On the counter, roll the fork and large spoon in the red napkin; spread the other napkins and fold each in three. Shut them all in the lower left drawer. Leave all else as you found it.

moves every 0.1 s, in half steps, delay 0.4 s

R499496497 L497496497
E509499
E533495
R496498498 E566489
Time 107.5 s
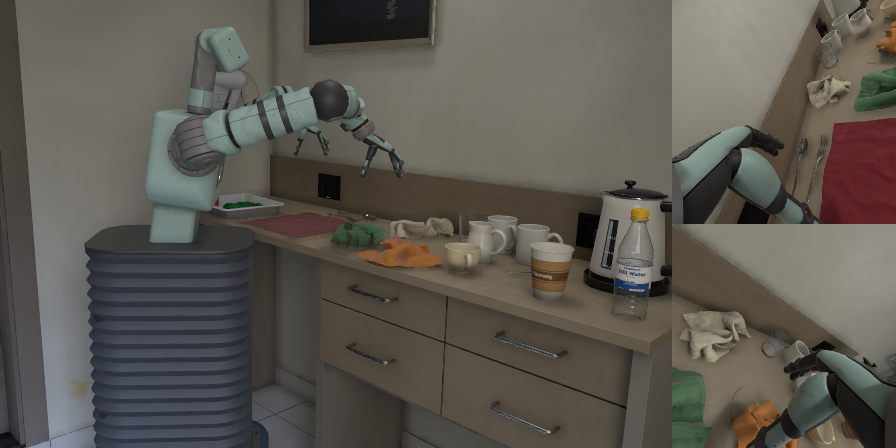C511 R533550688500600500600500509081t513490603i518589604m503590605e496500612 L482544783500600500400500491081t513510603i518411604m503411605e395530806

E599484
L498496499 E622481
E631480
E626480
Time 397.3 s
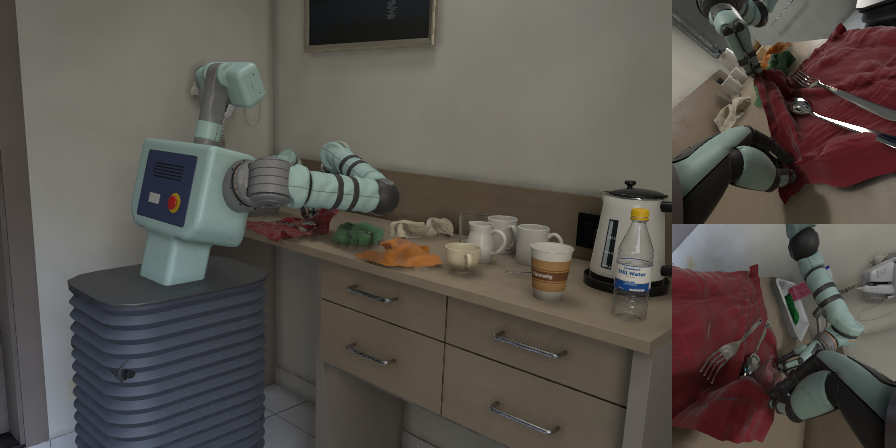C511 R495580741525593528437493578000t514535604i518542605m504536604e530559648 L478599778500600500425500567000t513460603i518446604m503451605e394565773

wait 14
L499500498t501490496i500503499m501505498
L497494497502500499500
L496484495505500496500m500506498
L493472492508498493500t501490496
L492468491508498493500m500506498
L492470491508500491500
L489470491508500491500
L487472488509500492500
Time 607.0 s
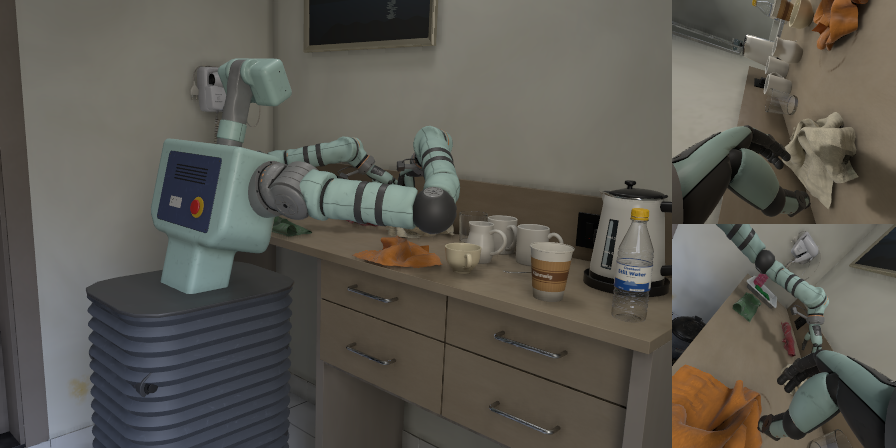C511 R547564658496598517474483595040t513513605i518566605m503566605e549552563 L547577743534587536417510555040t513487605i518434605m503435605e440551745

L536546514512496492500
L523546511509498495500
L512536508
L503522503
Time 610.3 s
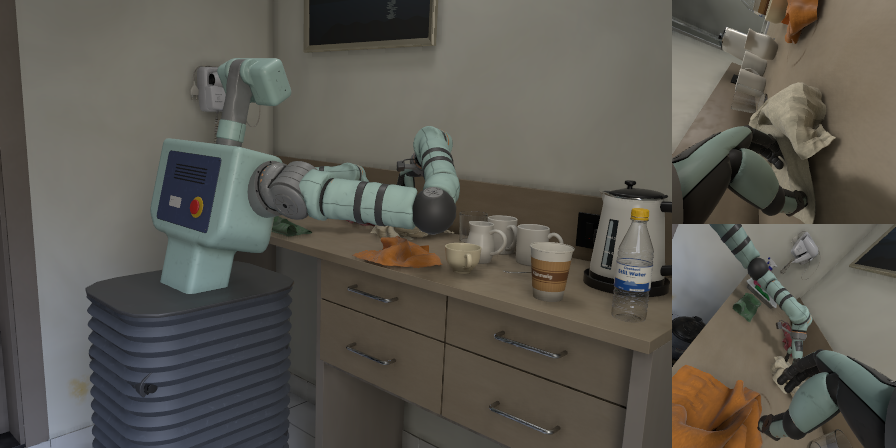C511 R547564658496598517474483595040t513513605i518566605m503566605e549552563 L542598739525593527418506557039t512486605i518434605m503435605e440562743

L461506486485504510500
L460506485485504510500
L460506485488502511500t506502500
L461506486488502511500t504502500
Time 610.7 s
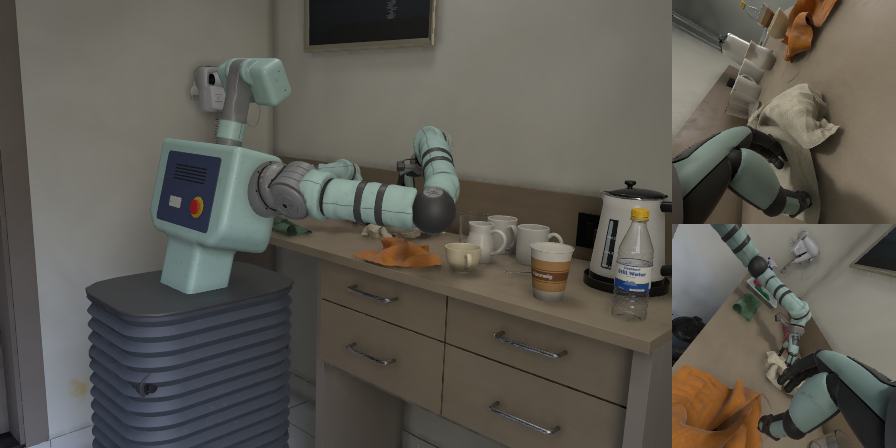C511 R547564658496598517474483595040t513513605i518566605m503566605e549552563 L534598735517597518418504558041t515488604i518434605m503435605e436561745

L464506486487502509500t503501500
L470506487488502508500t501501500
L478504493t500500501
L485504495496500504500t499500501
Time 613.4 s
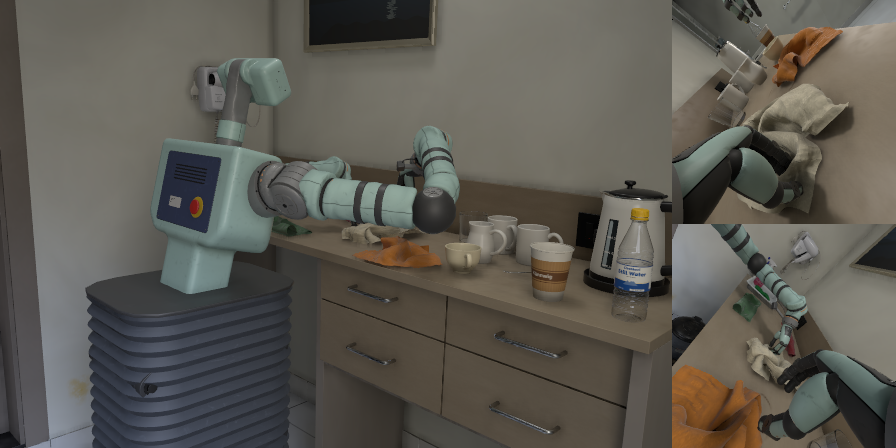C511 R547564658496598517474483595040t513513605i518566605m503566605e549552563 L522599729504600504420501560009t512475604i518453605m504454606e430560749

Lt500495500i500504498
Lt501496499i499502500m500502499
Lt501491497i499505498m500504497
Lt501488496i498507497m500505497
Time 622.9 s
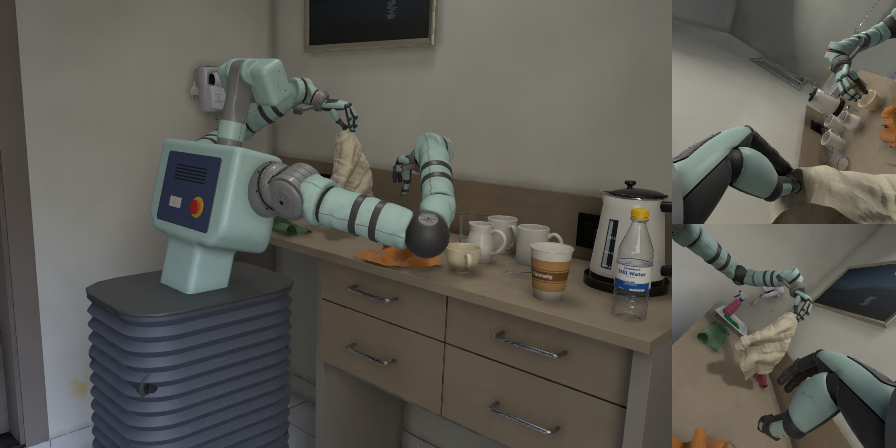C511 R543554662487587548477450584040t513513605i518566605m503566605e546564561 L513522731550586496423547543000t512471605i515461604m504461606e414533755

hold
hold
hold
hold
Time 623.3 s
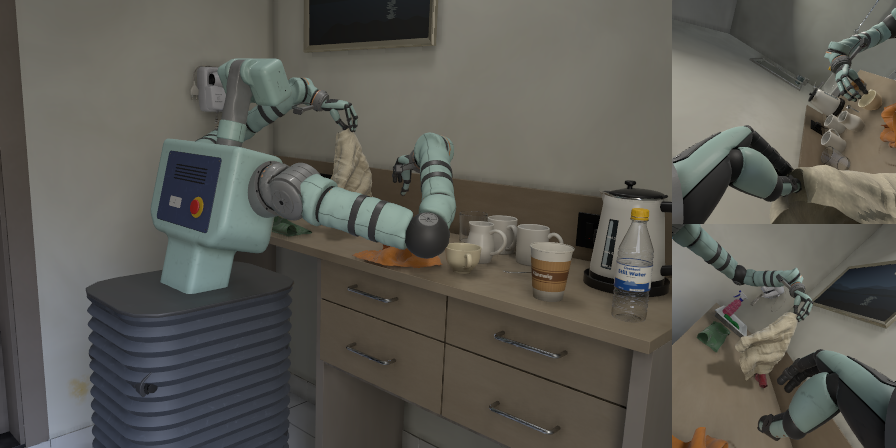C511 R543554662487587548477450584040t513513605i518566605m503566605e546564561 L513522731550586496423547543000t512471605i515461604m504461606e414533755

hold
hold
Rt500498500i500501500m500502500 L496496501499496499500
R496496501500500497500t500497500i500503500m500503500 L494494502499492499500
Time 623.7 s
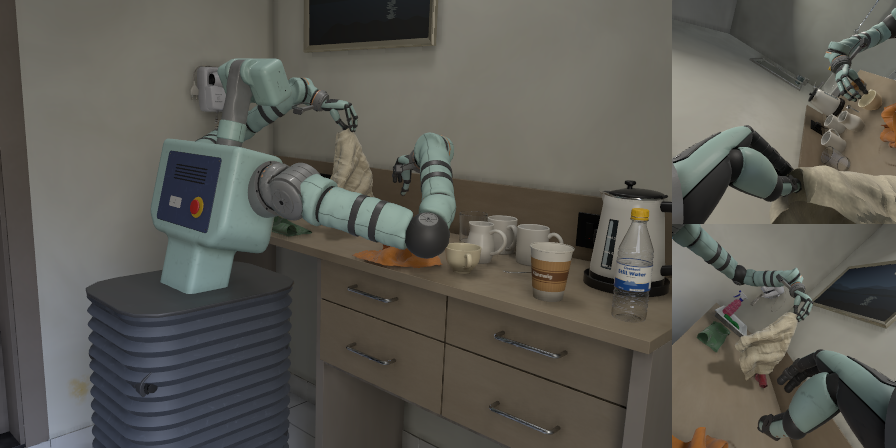C511 R543554662487587548477450584040t513513605i518566605m503566605e546564561 L513522731550586496423547543000t512471605i515461604m504461606e414533755

R491496505500500494500 L494494502500490500500
R487496506500500494500 L496494504500490500500
R484496509500498494500 L496496504499490499500
R482494513501498492500 L494494502499488499500
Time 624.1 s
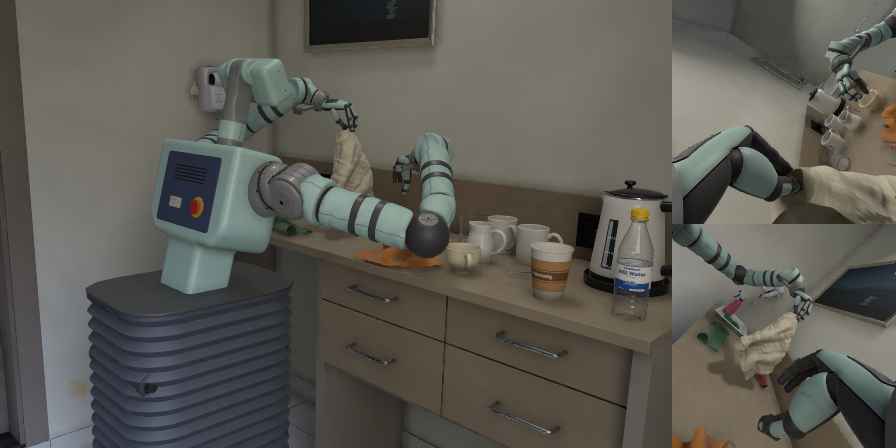C511 R543554662487587548477450584042t513512605i518566605m503567605e546564561 L513521731551586497422547541000t512471605i515461604m504461606e413533755

R479496516501498489500 L494494505497486500500
R478494517501498489500 L493494507497484500500
R478494517501498489500 L493494507499482499500
R476496516499498487500 L493492507499482499500
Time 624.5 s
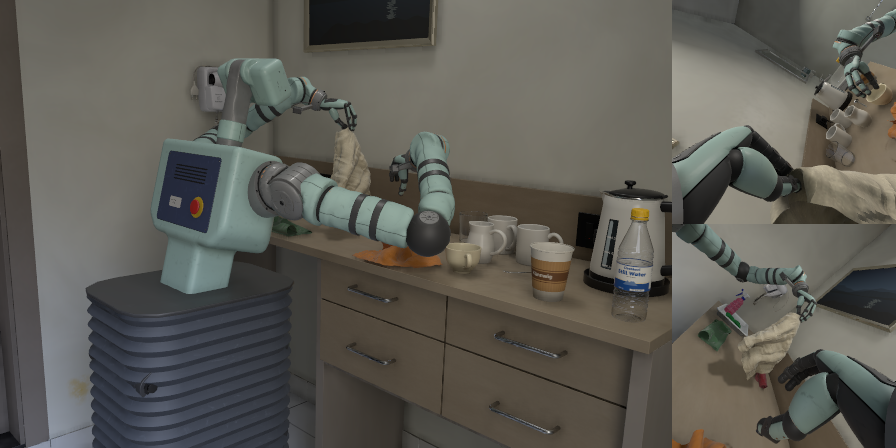C511 R541554664490587548475451583046t513510605i518569605m503569605e546564562 L513521732551586500420548535000t512471605i515461604m504461606e411532755

R478496517499498487500 L491492508499480499500
R478494517501498489500 L492492509499476499500
R478494517501498489500 L492492509497474497500
R478496517502498487500 L492490509497474497500
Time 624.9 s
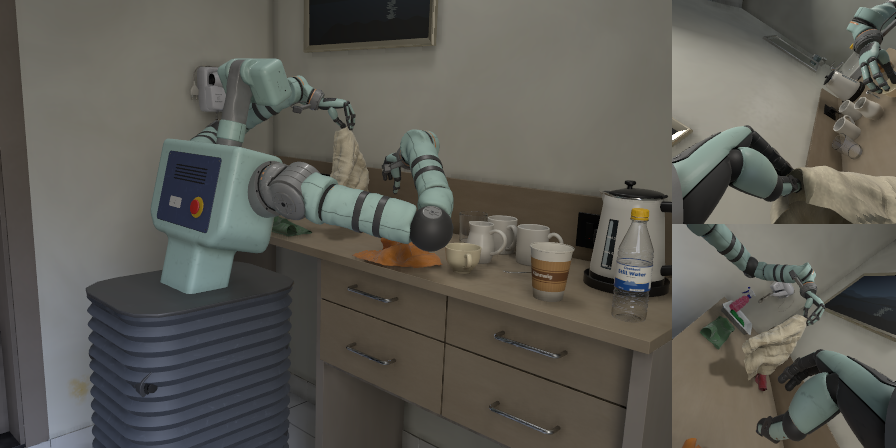C511 R538553668497588548470453583046t513510605i518569605m503569605e548561565 L512520734551586505416548524000t512471605i515461604m504461606e409529755

R476496516501498489500 L491492511497472497500
R478496517501498489500 L491492511497470497500
R478496517501498489500 L489490512499468499500
R478496517501498489500 L489490512497468497500e502478493
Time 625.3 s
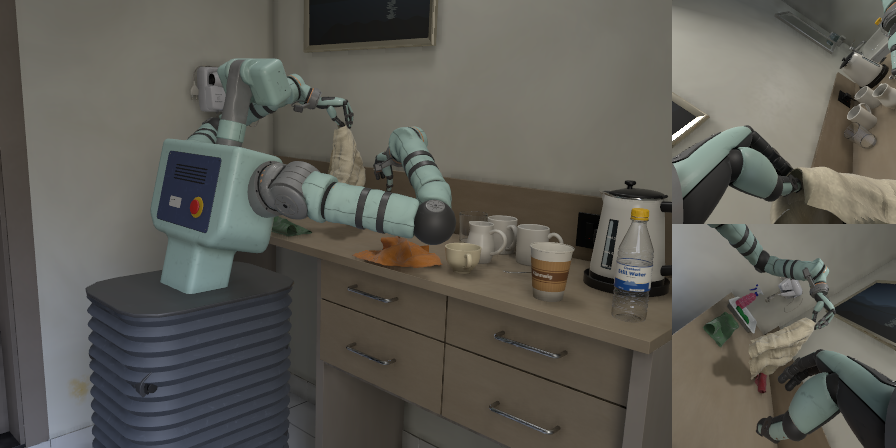C511 R533553672504588548464457583046t513510605i518569605m503569605e550559569 L511519736551585512414550508000t512471605i515461604m504461606e406526754

R478496517501498489500 L489490512497468497500
R476496516501498489500 L491490514497466497500
R478496517499498487500 L491490514499466496500
R478494517499498487500 L492490512499466496500
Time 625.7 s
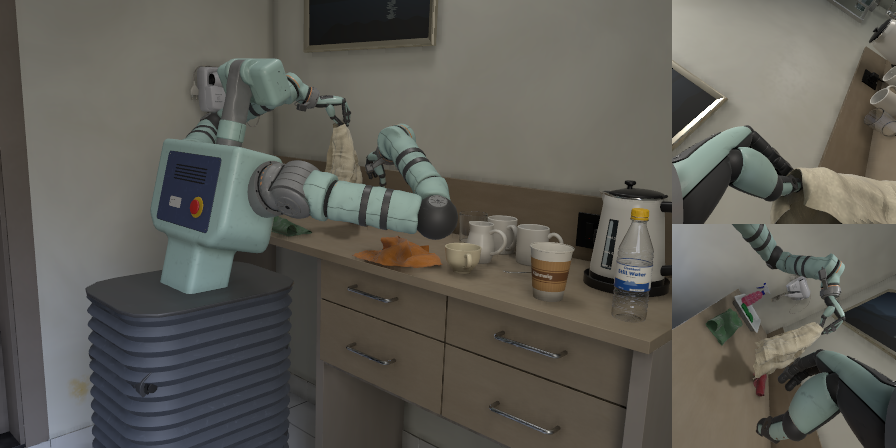C511 R529553676512587548459460582046t513510605i518569605m503569605e552557574 L509518739548585522415551488000t513471605i515461604m504462606e405523753

R478494517501500489500 L492490512499466496500
R478496517501498489500 L489490512500466497500
R478496517501498489500 L489490512500468497500
R476496516501498489500 L491490511500470497500
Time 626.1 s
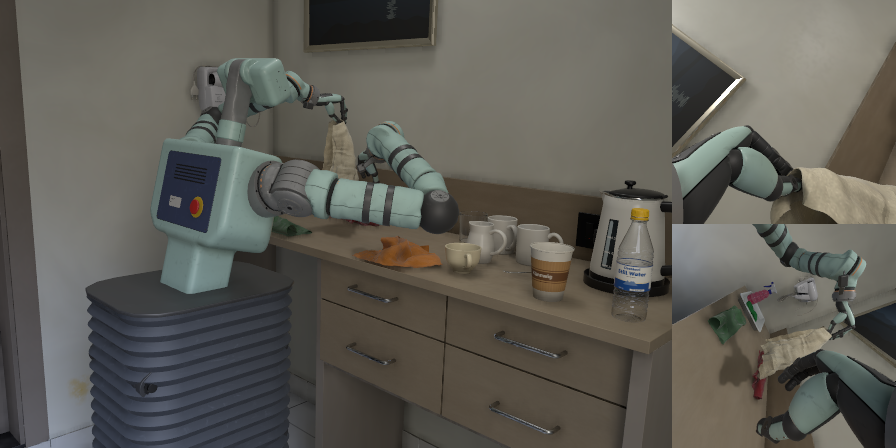C511 R524553681520585548454465581046t513510605i518569605m503569605e554555583 L507516743543584533424554463000t513471605i515461604m504462606e408517751

R475496517501498489500 L492490509500472497500
R478496517502498487500 L494490511502472496500
R478496517501498489500 L494492511502474496500
R478496517499498487500 L494492508500476497500
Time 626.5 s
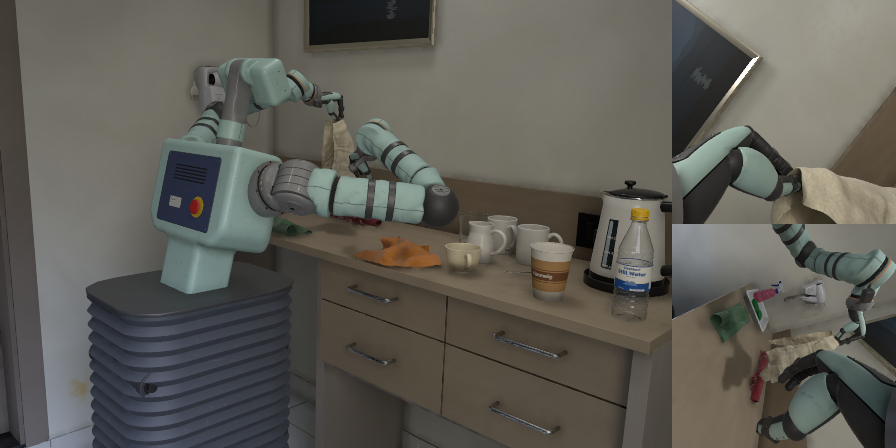C511 R520552684526583549451468581046t513510605i518569605m503569605e555554588 L505515746537583542435555447000t513471605i515461604m504462606e411514750

R478496517499498487500 L493492507500478497500
R476496516501498489500 L494492505500480497500
R478496517501498489500 L495494507500482497500
R478496517501498489500 L494494505501484499500
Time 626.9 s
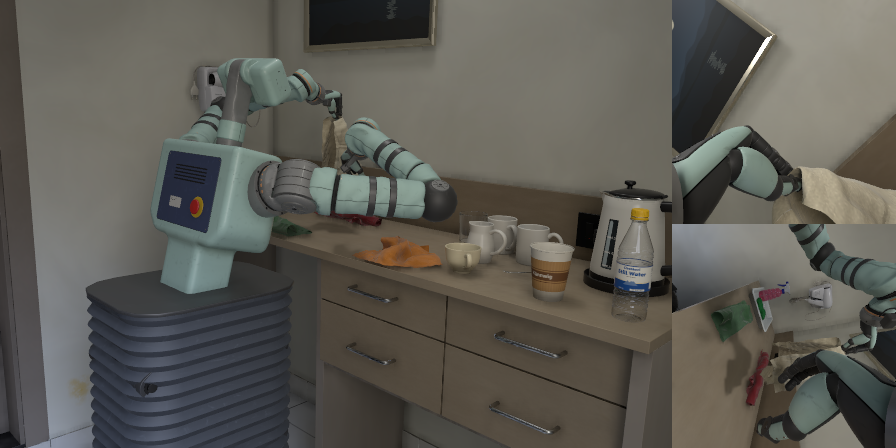C511 R515552689534580550446473580046t513510605i518569605m503569605e556551599 L504513750528582550451557434000t513471605i515461604m504462606e416509747

R479496516501498489500e495502537 L496494504501486499500m500505497
R482496513501498492500e494504532 L496494504501488499500
R485496510500498494500 L496494504501490499500
R487498506500500494500 L496494501500490500500
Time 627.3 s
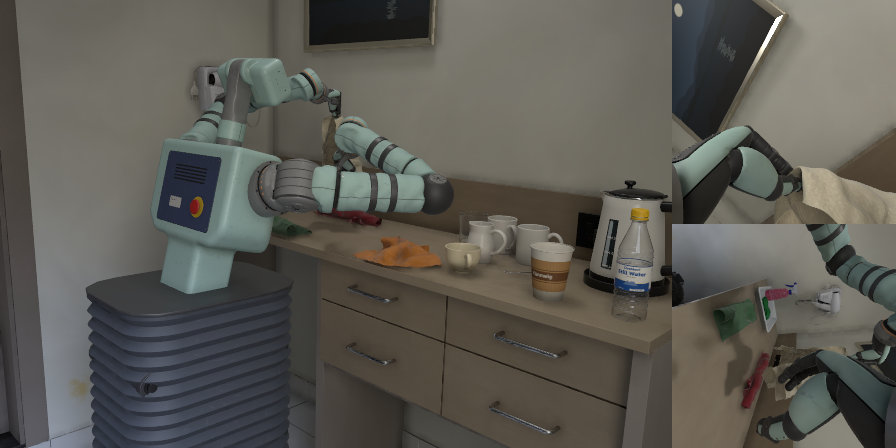C511 R511552693540577550443478579046t513510605i518569605m503569605e555549607 L503512752522581554463558428000t514471605i515461604m504462606e419507744

R491496502500500494500 L496496501500490500500
R494496502 L496496501501492499500
hold
L499496499500498500500
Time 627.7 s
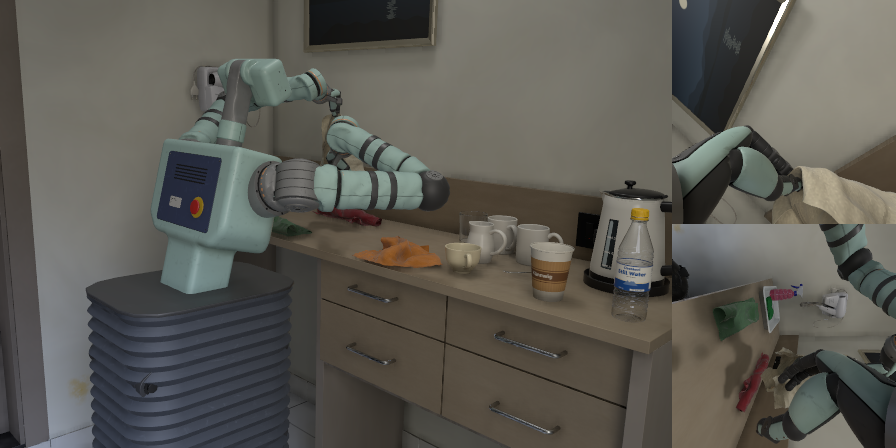C511 R508551696544574551441482579046t513510605i518569605m503569605e554549613 L502512753518581556470559425000t514471605i515461604m502463605e421505743

hold
L497498497
hold
hold
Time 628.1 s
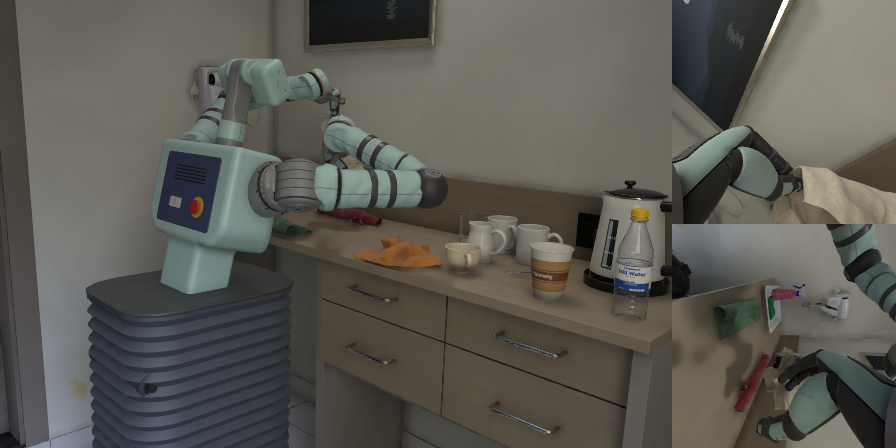C511 R507551697546573551440483578046t513510605i518569605m503569605e554549614 L502511754515581557473559424000t514471605i515461604m502463605e422504742

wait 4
R496496504500500497500
R494496511500500494500
R490496522501500489500
R485498532502500485500
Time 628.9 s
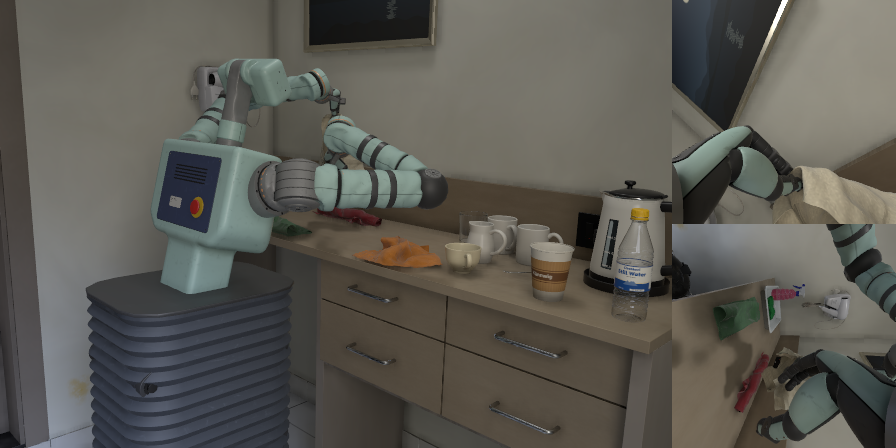C511 R507551697546573551440483578046t513510605i518569605m503569605e554549614 L502512754515581557474559424000t514471605i515461604m502463605e422504742

R482498540503498482500
R483496544501498480500
R483496544503500479500
R482498543503500479500
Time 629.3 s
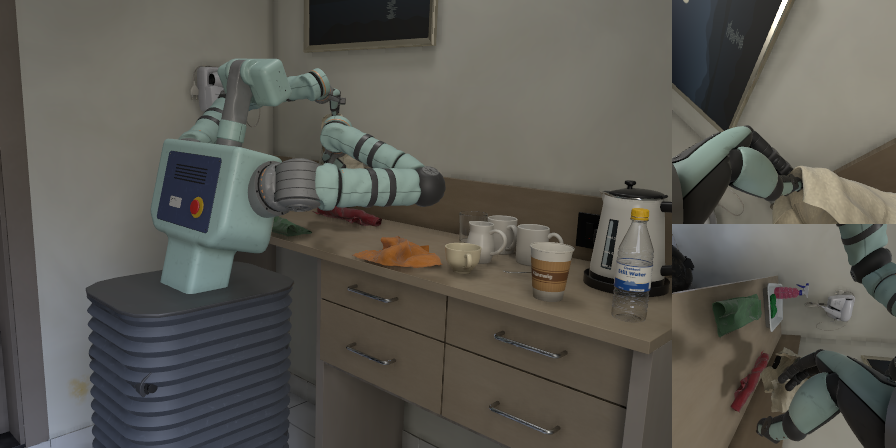C511 R506551701550570551439486578046t513510605i518569605m503569605e553548617 L502512754515581557474559424000t514471605i515461604m502463605e422504742

R482498543503498479500
R483496544503498479500
R485496543501500480500
R483498541501500480500
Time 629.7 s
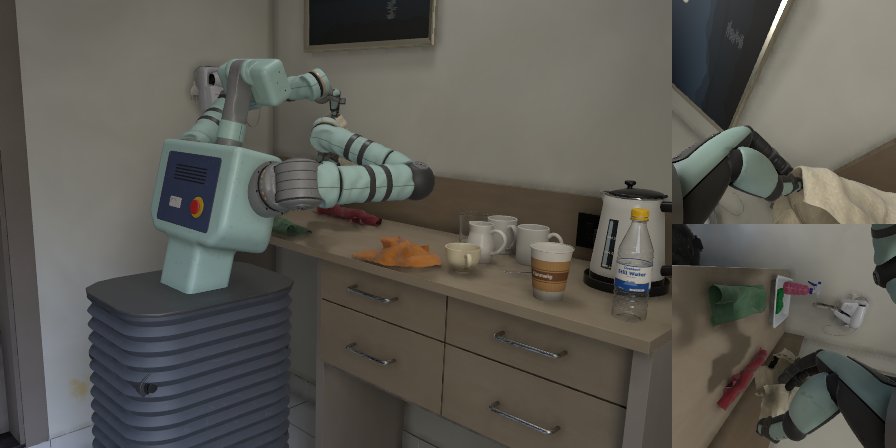C511 R503551711560561552438495578046t513510605i518569605m503569605e548546628 L502512754515581557474559424000t514471605i515461604m502463605e422504742

R490502541503498482500
R499504538502498487500
R511510536502500493500
R521514532
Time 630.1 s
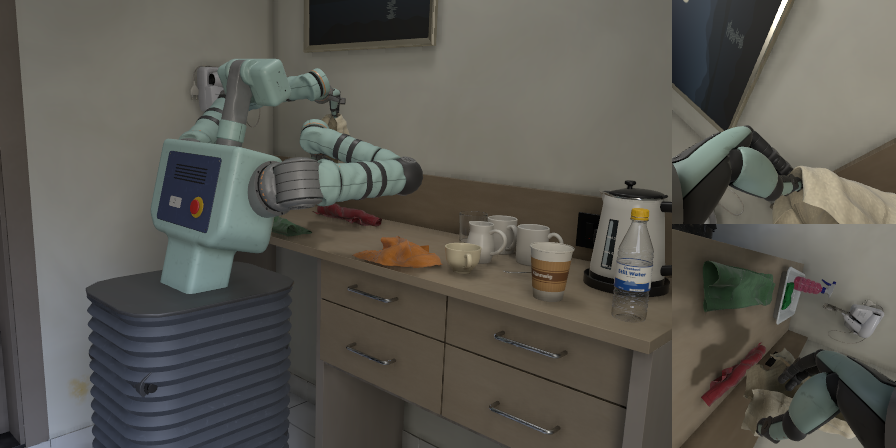C511 R500551723569549553437505578046t513510605i518569605m503569605e541544641 L502512754515581557474559424000t514471605i515461604m502463605e422504742

R525518528
R527518527
R527516524
R526514520
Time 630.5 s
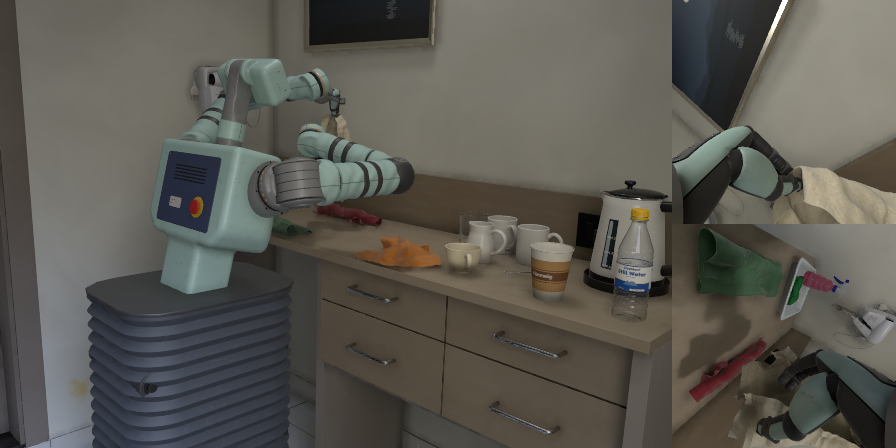C511 R502553732572544553437509578046t513510605i518569605m503569605e538546644 L502512754515581557474559424000t514471605i515461604m502463605e422504742

R520510514
R511504506
R504500502
hold
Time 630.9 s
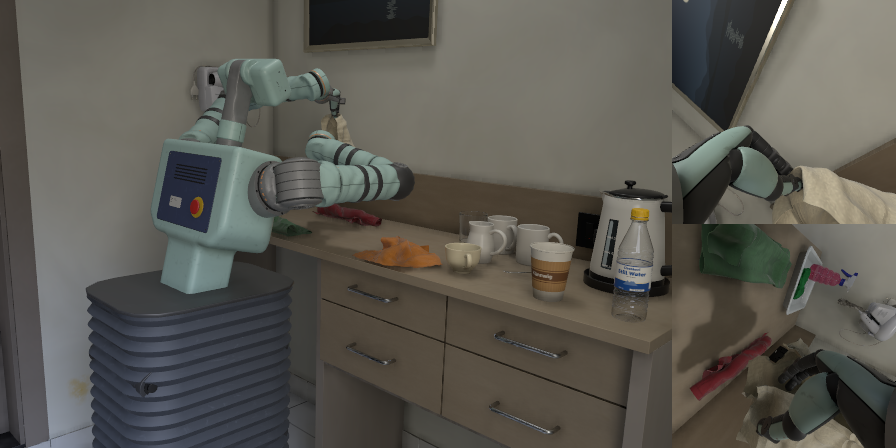C511 R507557737572544553437509577046t513510605i518569605m503569605e538549644 L502512754515581557474559424000t514471605i515461604m502463605e422504742

hold
hold
hold
R499496496
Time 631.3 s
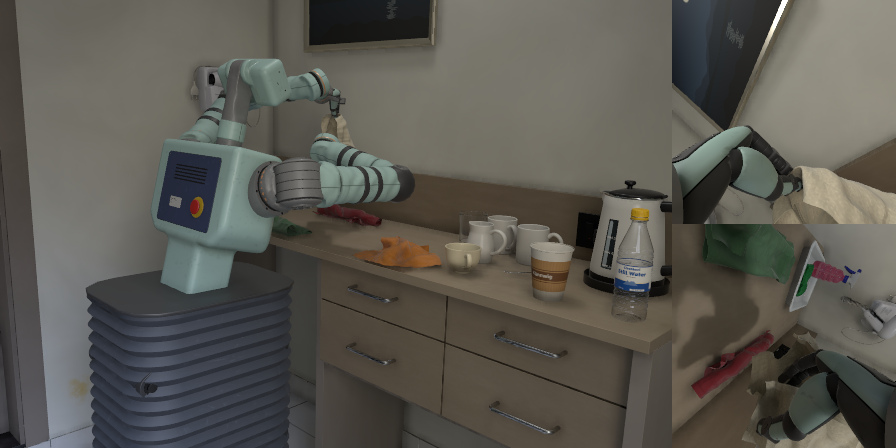C511 R510559739572544554437509577046t513510605i518569605m503569605e539550643 L502512754515581557474559424000t514471605i515461604m502463605e422504742

hold
R500496497
R500496497
hold
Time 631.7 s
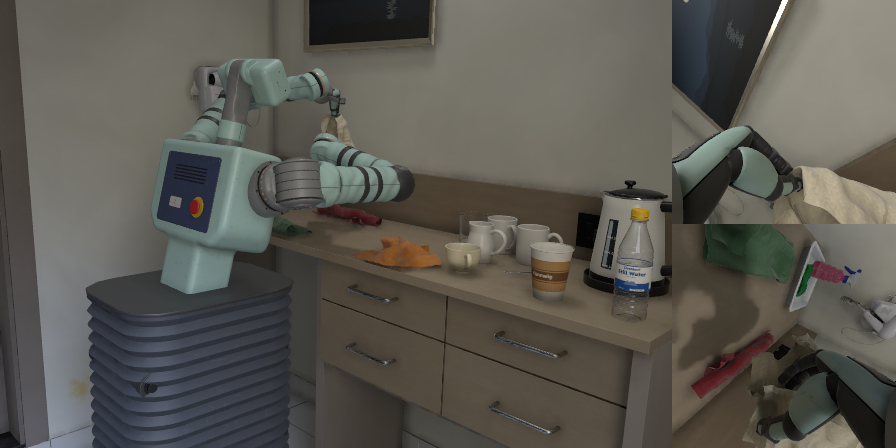C511 R510559739572544554437509577046t513510605i518569605m503569605e539550643 L502512754515581557474559424000t514471605i515461604m502463605e422504742

hold
hold
hold
Rt500505500i500495500m500495500
hold
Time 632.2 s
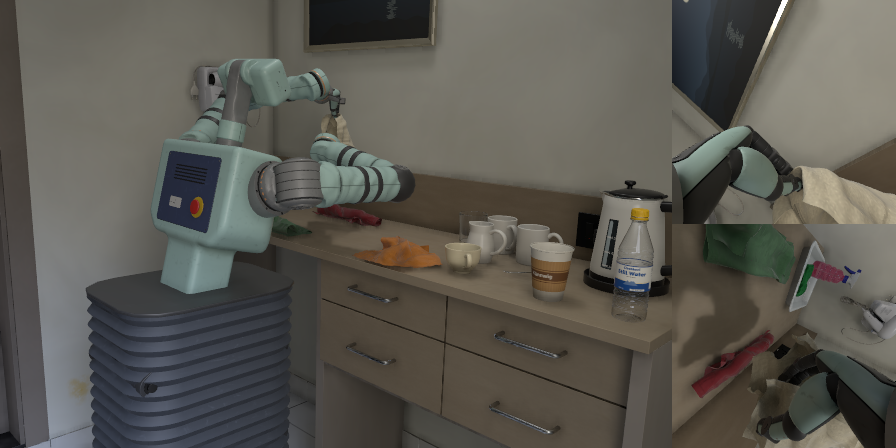C511 R510559739572544554437509577046t513510605i518569605m503569605e539550643 L502512754515581557474559424000t514471605i515461604m502463605e422504742

Ri500495500m500495500
Rt500505500i500495500m500495500
Rt500505500i500495500m500495500
Ri500494500m500495500
Rt500505500i500494500m500495500
Rt500505500i500494500m500495500
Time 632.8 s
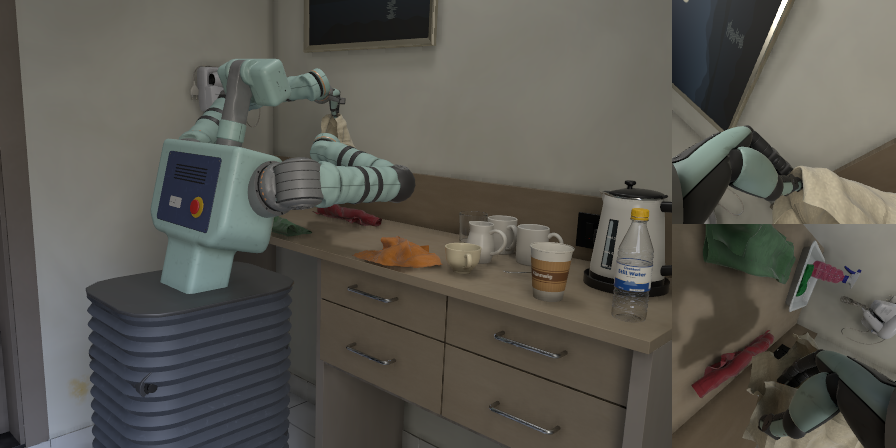C511 R510559739572544554437509577037t513515605i518564605m503564605e539550643 L502512754515581557474559424000t514471605i515461604m502463605e422504742

Rt500506500i500494500m500495500
Rt500506500i500494500m500495500
Rt500505500i500494500m500495500
Rt500506500i500494500m500495500
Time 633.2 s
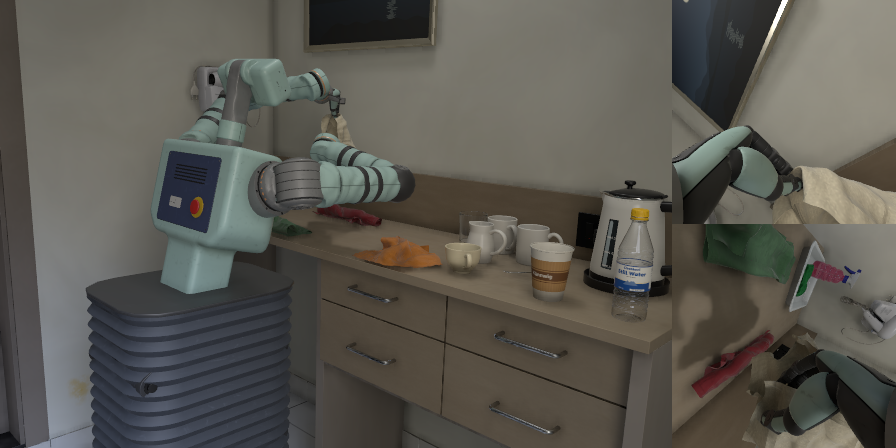C511 R510559739572544554437509577027t513519605i518558606m503559605e539550643 L502512754515581557474559424000t514471605i515461604m502463605e422504742

Rt500506500i500494500m500495500
Rt500506500i500494500m500495500
Rt500506499i500493499m500495500
Rt500506500i500493499m500495500
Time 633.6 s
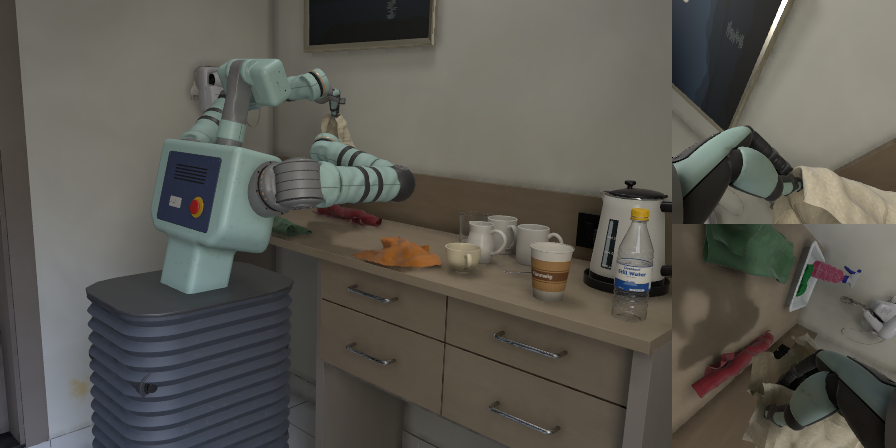C511 R510559739572544554437509577012t513526605i518550606m503552605e539550643 L502512754515581557474559424000t514471605i515461604m502463605e422504742

Rt500506500i500494499m500495500
Rt500506500m500495500
Rt500508499m500494500
Rt500508498i499495498m500498499
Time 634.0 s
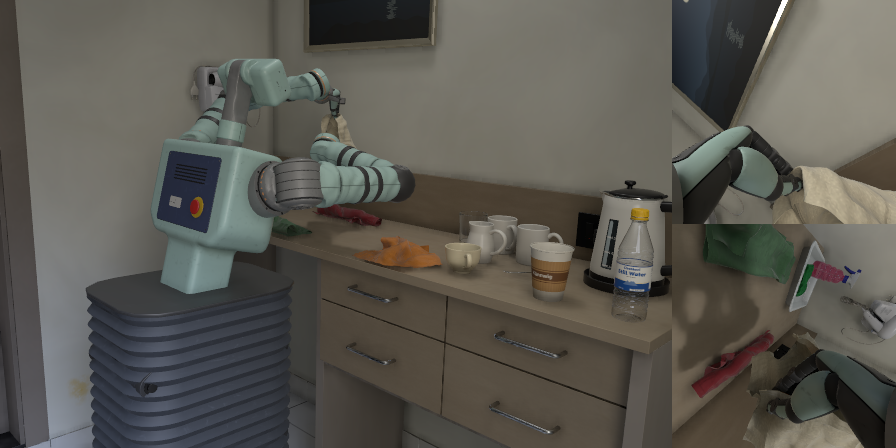C511 R510559739572544554437509577001t513532605i518544606m503547605e539550643 L502512754515581557474559424000t514471605i515461604m502463605e422504742

Rt501516495i498491496m500495497
Rt502523492i498488494m501493496
Rt503525491i498487494
hold
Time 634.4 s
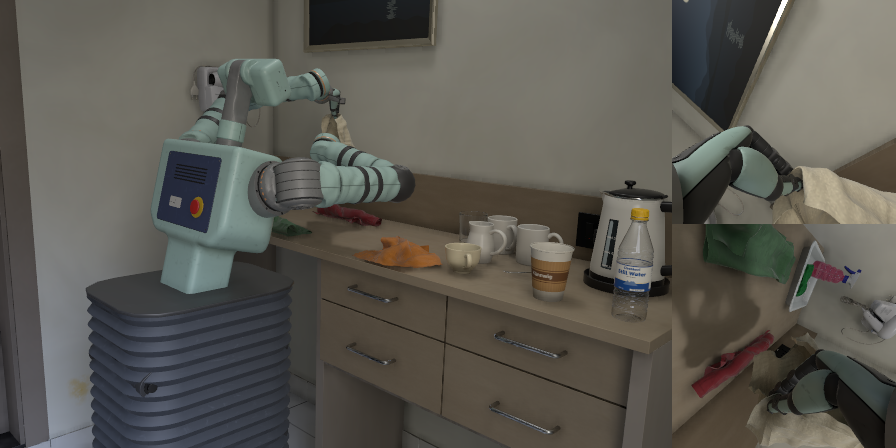C511 R510559739572544554437509577000t512532606i519542605m503542606e539550643 L502512754515581557474559424000t514471605i515461604m502463605e422504742

Ri500487494
hold
hold
hold
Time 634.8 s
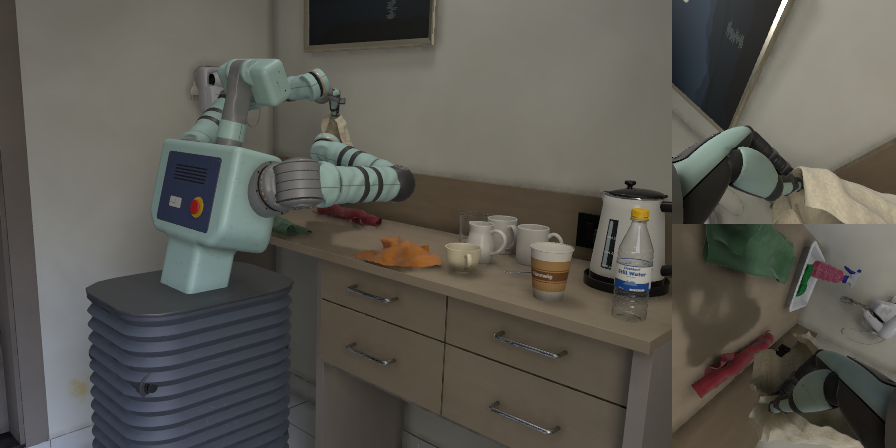C511 R510559739572544554437509577000t510533606i516540605m504541606e539550643 L502512754515581557474559424000t514471605i515461604m502463605e422504742

hold
hold
hold
hold
